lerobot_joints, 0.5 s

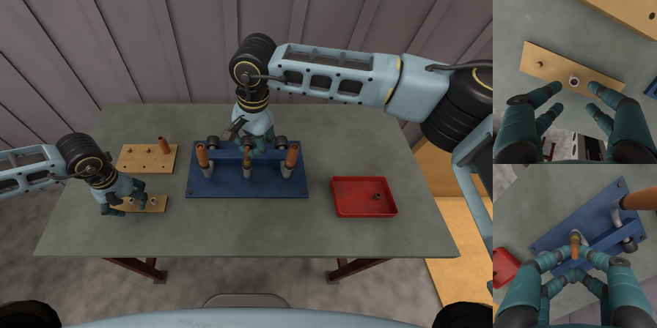R joints 88 17 -93 87 -92 86 -165, 472 -11 182, 0 0 -100, 57 82 0, 5, tips 19 -11 129, 19 11 130, -19 5 128, -19 -5 128. L joints 76 74 -106 116 -108 66 -20, 378 312 50, 0 0 -100, 39 -92 0, 34, tips 19 25 131, 19 -25 131, -19 -25 131, -19 25 131. Torso joints 796. Base. Head 0 57. Camera 124 2 633, 55 0 -84, 0 -100 0
{"right_j1.pos": 88.3, "right_j2.pos": 16.6, "right_j3.pos": -93.1, "right_j4.pos": 86.9, "right_j5.pos": -91.7, "right_j6.pos": 86.3, "right_j7.pos": -165.0, "right_grip.pos": 5, "right_thumb_x.pos": 18.9, "right_thumb_y.pos": -10.7, "right_thumb_z.pos": 129.4, "right_index_x.pos": 18.6, "right_index_y.pos": 11.0, "right_index_z.pos": 130.3, "right_middle_x.pos": -18.6, "right_middle_y.pos": 4.9, "right_middle_z.pos": 127.7, "right_ring_x.pos": -18.6, "right_ring_y.pos": -5.2, "right_ring_z.pos": 127.8, "left_j1.pos": 76.3, "left_j2.pos": 73.9, "left_j3.pos": -105.9, "left_j4.pos": 116.5, "left_j5.pos": -107.7, "left_j6.pos": 66.1, "left_j7.pos": -20.4, "left_grip.pos": 31, "left_thumb_x.pos": 18.9, "left_thumb_y.pos": 25.0, "left_thumb_z.pos": 131.3, "left_index_x.pos": 18.6, "left_index_y.pos": -25.3, "left_index_z.pos": 130.9, "left_middle_x.pos": -18.6, "left_middle_y.pos": -25.1, "left_middle_z.pos": 131.5, "left_ring_x.pos": -18.6, "left_ring_y.pos": 25.1, "left_ring_z.pos": 131.4, "t1.pos": 795.8, "forward.pos": 0.0, "left.pos": 0.0, "turn_left.pos": 0.0, "pan.pos": 0.2, "tilt.pos": 56.7}

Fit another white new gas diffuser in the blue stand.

{"right_j1.pos": 88.8, "right_j2.pos": 19.4, "right_j3.pos": -93.7, "right_j4.pos": 91.9, "right_j5.pos": -91.3, "right_j6.pos": 86.1, "right_j7.pos": -111.9, "right_grip.pos": 12, "right_thumb_x.pos": 19.0, "right_thumb_y.pos": -13.7, "right_thumb_z.pos": 129.4, "right_index_x.pos": 18.6, "right_index_y.pos": 14.0, "right_index_z.pos": 130.3, "right_middle_x.pos": -18.6, "right_middle_y.pos": 7.9, "right_middle_z.pos": 127.6, "right_ring_x.pos": -18.6, "right_ring_y.pos": -8.2, "right_ring_z.pos": 127.8, "left_j1.pos": 76.2, "left_j2.pos": 73.9, "left_j3.pos": -105.9, "left_j4.pos": 116.4, "left_j5.pos": -107.7, "left_j6.pos": 66.0, "left_j7.pos": -20.4, "left_grip.pos": 30, "left_thumb_x.pos": 18.9, "left_thumb_y.pos": 24.9, "left_thumb_z.pos": 131.3, "left_index_x.pos": 18.6, "left_index_y.pos": -25.0, "left_index_z.pos": 130.8, "left_middle_x.pos": -18.6, "left_middle_y.pos": -25.0, "left_middle_z.pos": 131.5, "left_ring_x.pos": -18.6, "left_ring_y.pos": 25.0, "left_ring_z.pos": 131.5, "t1.pos": 796.6, "forward.pos": 0.0, "left.pos": 0.1, "turn_left.pos": 0.0, "pan.pos": 0.2, "tilt.pos": 56.7}
